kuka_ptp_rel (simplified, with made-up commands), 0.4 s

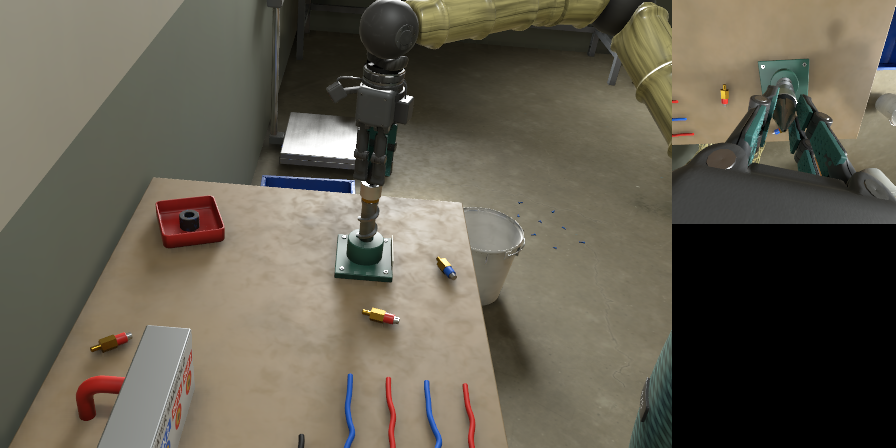R joints 132 48 63 109 -62 -88 -125, 666 -216 189, 0 1 -100, -2 -100 -1, 25. Torso joints 486. Camera 383 778 751, 27 -79 -55, -93 -36 7

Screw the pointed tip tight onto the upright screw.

PTP_REL {A1 4.31, A2 -1.62, A3 -5.77, A4 0.09, A5 2.21, A6 3.19, A7 41.86}
GRIP(0.0)
